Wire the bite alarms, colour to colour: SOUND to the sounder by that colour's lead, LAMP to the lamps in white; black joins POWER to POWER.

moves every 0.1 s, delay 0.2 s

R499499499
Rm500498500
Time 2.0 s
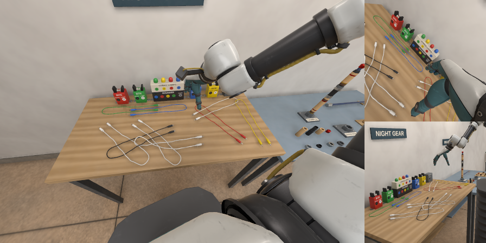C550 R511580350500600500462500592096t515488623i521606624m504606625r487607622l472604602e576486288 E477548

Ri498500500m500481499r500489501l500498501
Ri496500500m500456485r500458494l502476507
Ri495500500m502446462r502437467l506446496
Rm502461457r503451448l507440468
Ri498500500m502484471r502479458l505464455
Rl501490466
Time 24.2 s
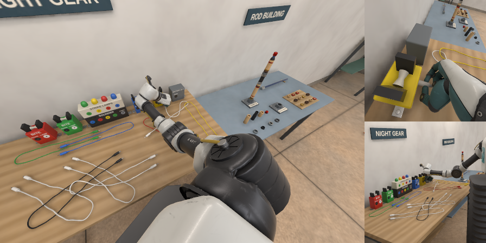C550 R469644413476591534593512534002t516534606i518559608m506545562r490543556l478542551e496604317 E449549

R521484480498483503500t501499500i499503500m500499509r500499504l501498506
R523485479496474501500m500500506l501499503
R520487482495467500500i500499500m500501504r500500502l500500503
R515490485494463497500l500500502
R511491487494462496500r500500502l501499502
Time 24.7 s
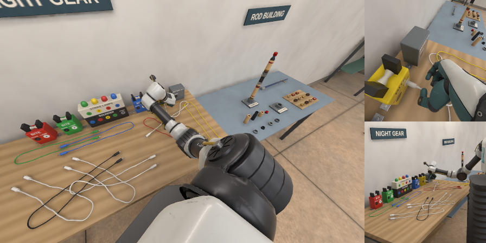C550 R476639406467590526584516552012t517528607i517566608m506543572r490541561l479539556e513612314 E449549

R508493487494463495500m500500501r500500502l500500502
R506494487494463495500r500500502l500500502
R505495486494463495500r500500502l500500501
R505495485494463495500
R506496484495463495500r500499501
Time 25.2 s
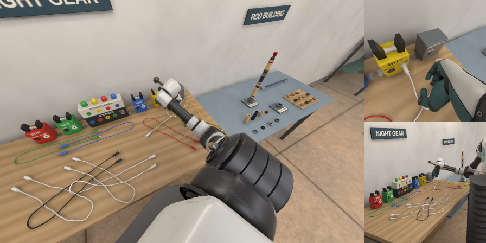C550 R481636399466594496541519589011t517529607i517566608m506543574r490541564l478539559e536609317 E449549

R506497483495462495500
R506497482495462496500
R507497481494462497500
R508497480494463499500
R510498479494463500500
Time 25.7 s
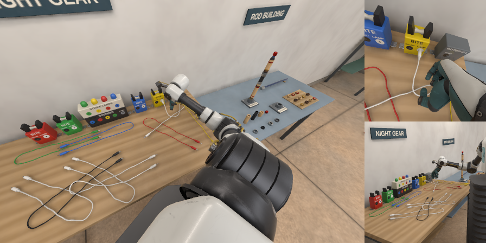C550 R484635391485595471484526595011t517529607i517566608m506543574r490540566l478539560e549600322 E449549

R511498478495463501500
R512498478495462502500
R513498477495462503500
R513498477495463504500
R515498476495463505500
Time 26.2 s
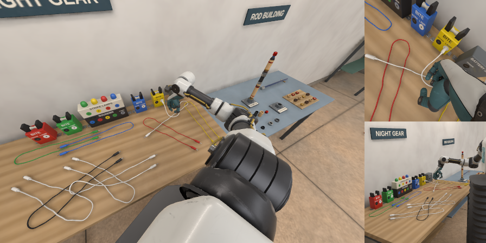C550 R490635380507592460432534565011t517529607i517566608m506543574r490540566l478539560e558590325 E449549

R516497476495462507500
R518497475496463508500
R518497475496463509500
R520497475496463510500
R520497476495463510500
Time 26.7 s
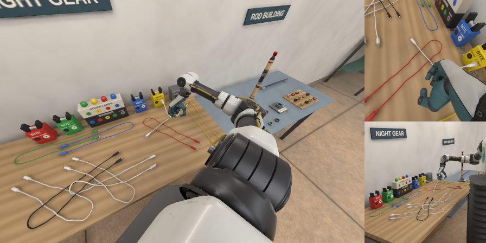C550 R498634370523590463405529511011t517529607i517566608m506543574r490540566l478539560e563582327 E449549

R522497475495464510500
R522497474494464510500
R523497475494466510500
R523498476494470509500
R521499479495477505500
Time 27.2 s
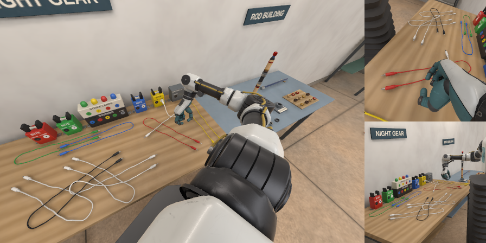C550 R508634358527592472413512453011t517529607i517566608m506543574r490540566l478539560e567576328 E449549

R517499482495485502500
R509499488497492500500
hold
hold
hold
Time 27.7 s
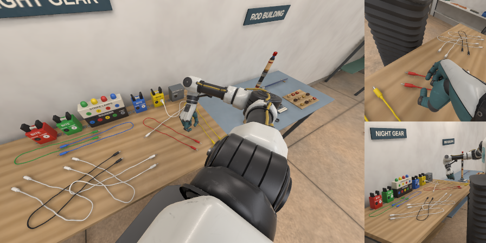C550 R516634350529592474433500425011t517529607i517566608m506543574r490540566l478539560e570571328 E449549

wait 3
R500499499
hold
hold
B500500496
B502499483
B504499465
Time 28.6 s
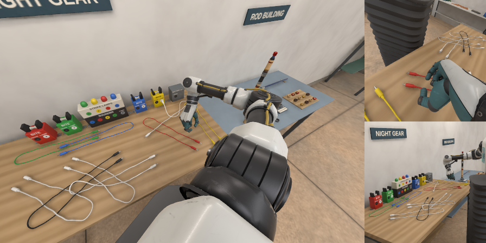C550 R517634350529592474434500425011t517529607i517566608m506543574r490540566l478539560e570572327 E449549

B506499449
B506498443
B506498445
B504499457
B502500476
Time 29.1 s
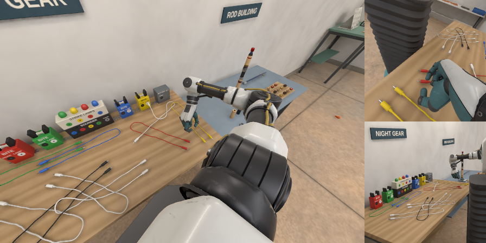C550 R517634350529592474434500425011t517529607i517566608m506543574r490540566l478539560e568572329 E449549

hold
hold
hold
hold
R500500499
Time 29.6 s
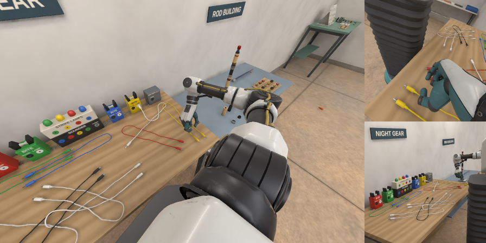C550 R517634350529592474434500425011t517529607i517566608m506543574r490540566l478539560e570572328 E449549

R503505496500502500500
R506513492500504500500
R510522490500508500500
R511529489500511500500
R511532490500511500500
R509531491500507500500
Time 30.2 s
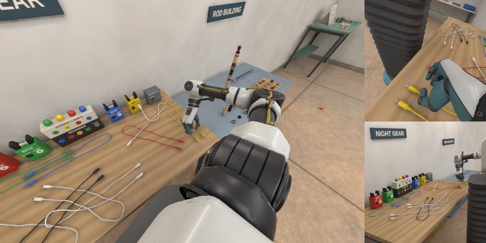C550 R519639348528592473430500428011t517529607i517566608m506543574r490540566l478539560e572569327 E449549

R505526493500504500500
R503519495
R501510497
hold
hold
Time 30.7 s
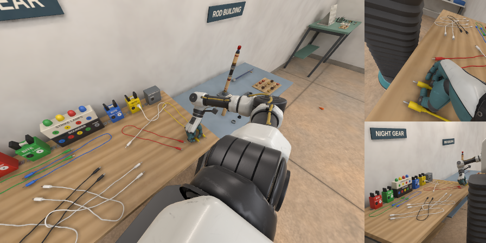C550 R522653344525592469422500437011t517529607i517566608m506543574r490540566l478539560e574574323 E449549

hold
hold
hold
hold
Rt500504500i500495500
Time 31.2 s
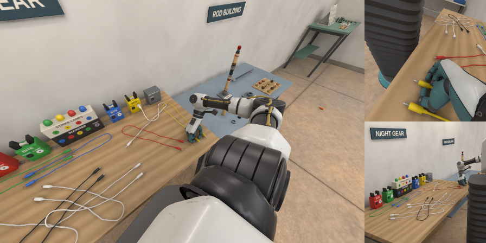C550 R523654344525592470423500437011t517529606i517566608m506543574r490540566l478539560e574575323 E449549

hold
Rt500504500
Ri501495500
hold
Rt500498500i501495500
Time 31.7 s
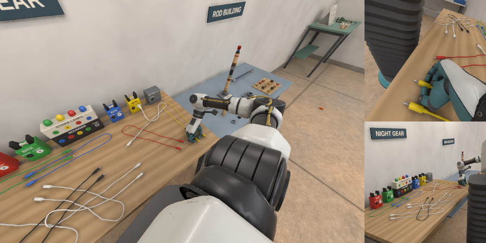C550 R523654344525592470423500437006t518532606i518562607m506543574r490540566l478539560e574575323 E449549

Rt500497500i500496500
Rt500503499i500498499m500500499l501500499
Rt501508497i501495497m500500497r500500497l501500497
Rt501512495i502492495
Rm500500497r500500497l501500497
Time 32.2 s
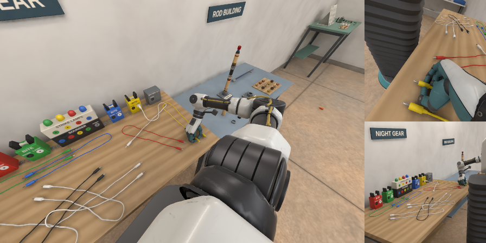C550 R523654344525592470423500437004t518531606i519556607m506543574r490540566l479539559e574575323 E449549

Rt500509497i501492496m500500497r500500497l501500497
Rt501510496i501490495m500500497
Rt500508496i500491496m500500497r500500497l500500498
Rt501510495i501490495m500500497r500501497l500500498
R499497500m500500497
